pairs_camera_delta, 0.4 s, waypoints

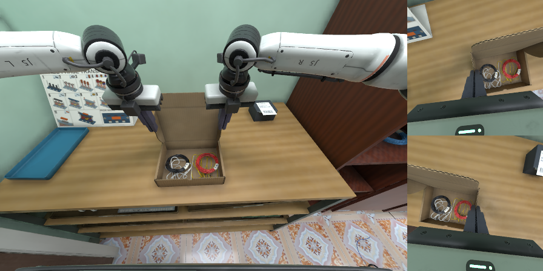R 65 -36 481, -3 49 87, 99 -8 7, 2. L -176 -28 472, 1 49 87, 100 2 -2, 2. Base. Head 0 47. Camera 532, 0 -68 -73

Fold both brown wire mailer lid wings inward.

R: position x=+0 y=+0 z=+0 rotation rx=-0.5 ry=+0.0 rz=+0.0 grip=+47 | L: rotation rx=+0.0 ry=+0.0 rz=-0.1 grip=+40 | base forward=+0 left=+0 turn_left=+0.0 | head pan=+0.0 tilt=-0.1
